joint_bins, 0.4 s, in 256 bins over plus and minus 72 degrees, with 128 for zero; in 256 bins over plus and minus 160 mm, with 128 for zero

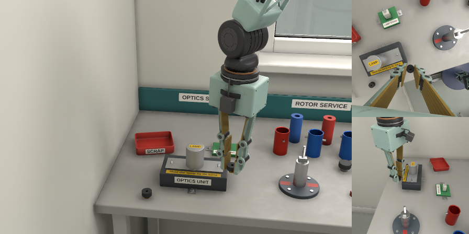R joints 43 41 110 0 28 -106, 564 -505 106, 2 -2 -100, -89 46 -2, 25. Torso joints 164. Base. Camera 572 499 745, 12 -88 -46, -99 -14 0

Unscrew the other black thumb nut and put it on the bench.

127 133 136 128 115 129 28 128 128 128 128
